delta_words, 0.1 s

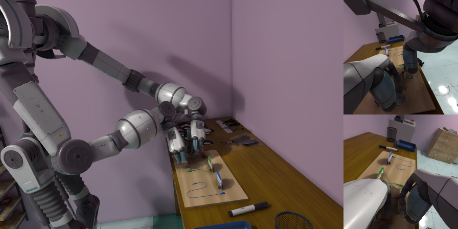R 19 517 963, 28 96 10, -1 11 -99, 0, tips 24 48 133, 27 68 135, 9 55 81. L 45 511 1021, -32 94 -15, -28 6 96, 3, tips 24 -41 133, 27 -75 135, 9 -54 92. Base. Camera 535, -2 28 96, 100 8 0

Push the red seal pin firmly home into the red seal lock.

R down 1 tipaway 0 open 1t501503499i500498499m500500500 L left 1 down 3 near 1 tipaway 0 close 1t501500499i500500500m500500500 B500500500
